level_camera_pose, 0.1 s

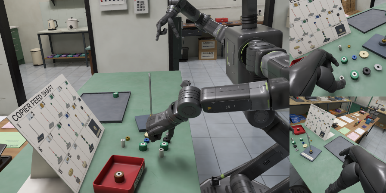R 106 201 1386, 13 91 -40, -95 0 -32, 72, tips 15 -12 123, 15 105 124, 6 43 75, -10 40 68, -22 38 62. L 30 454 804, 9 91 41, 98 0 -21, 26, tips 15 -18 124, 15 -76 125, 6 -43 74, -10 -41 66, -21 -39 59. Base. Camera 540, -2 35 94, 100 6 0
R527550597513591460405500468072t500500500i500500500m500500500r500500500l500500500 L507613451509591541598500479026t500500500i500500500m500500500r500500500l500500500 B500500500

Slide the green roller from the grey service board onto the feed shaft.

R525551597513591460405500468063t500508501i500492501m500500499r500500499l500501498 L508613451509591541598500479026r500500499
